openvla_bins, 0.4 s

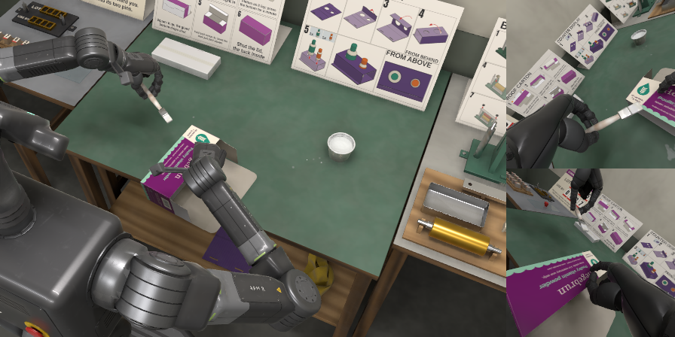R -129 9 1345, -10 44 89, 6 -89 45, 0, tips 32 78 95, 30 112 120, 5 40 64, -10 38 59, -22 37 54. L -264 -193 1378, -1 58 81, -77 52 -38, 8, tips 14 -35 125, 23 -58 125, 6 -59 125, -10 -42 56, -22 -42 51. Base. Camera 1976, 1 -59 -81

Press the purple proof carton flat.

128 128 128 128 128 128 0 128 128 128 127 127 129 128 128 128 128 128 128 128 128 128 128 128 128 128 128 128 0 128 128 128 128 128 128 128 128 128 128 128 128 128 128 128 128 128 128
